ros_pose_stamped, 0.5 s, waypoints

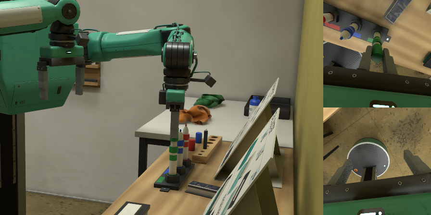R 458 -203 255, 0 0 -100, 0 -100 0, 110. L 678 0 152, 0 0 -100, 53 -85 0, 23. Base. Camera 1360 -1026 453, -57 80 -19, 81 58 4
right_pose: {position: {x: 0.4584, y: -0.2025, z: 0.2550}, orientation: {x: -1.000, y: 0.000, z: 0.001, w: 0.001}}
right_gripper: {position: 0.1100}
left_pose: {position: {x: 0.6780, y: 0.0005, z: 0.1524}, orientation: {x: -0.962, y: -0.273, z: -0.001, w: 0.001}}
left_gripper: {position: 0.0227}
base: {forward: 0.0000, left: 0.0000, turn_left: 0.000}

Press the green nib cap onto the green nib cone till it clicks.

right_pose: {position: {x: 0.4579, y: -0.2024, z: 0.2553}, orientation: {x: -1.000, y: 0.000, z: 0.001, w: 0.000}}
left_pose: {position: {x: 0.6783, y: 0.0002, z: 0.1306}, orientation: {x: -0.962, y: -0.273, z: -0.002, w: 0.001}}
left_gripper: {position: 0.0131}
